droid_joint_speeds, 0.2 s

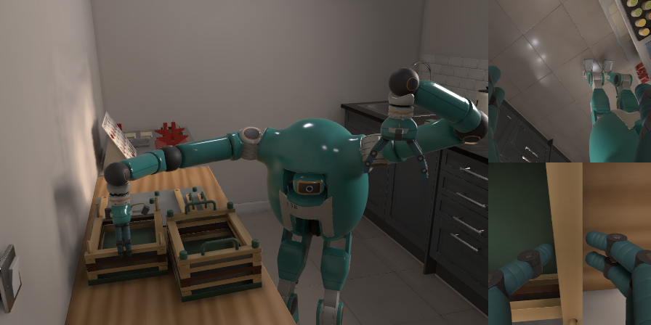R joints 89 66 -48 56 82 -96 -28, 625 -429 906, 5 3 -100, 80 60 6, 31, tips 0 -25 145, 12 24 147, -12 24 147. L joints 140 92 -77 103 -58 115 -41, 399 313 1169, 0 0 -100, 0 -100 0, 126, tips 0 75 145, 12 -74 147, -12 -74 147. Torso joints 412. Base. Camera 1554 371 1552, -87 -38 -31, -39 92 -2

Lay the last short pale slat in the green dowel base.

[0.17, 0.15, -0.13, 0.09, 0.16, -0.11, 0.03, 0.75, 0.000, 0.000, 0.000, 0.000, 0.000, 0.000, 0.000, 0.000, 0.000, -0.02, 0.01, -0.01, 0.01, 0.00, -0.02, 0.00, 0.00, 0.000, 0.000, 0.000, 0.000, 0.000, 0.000, 0.000, 0.000, 0.000, 0.005, 0.000, 0.000, 0.00]
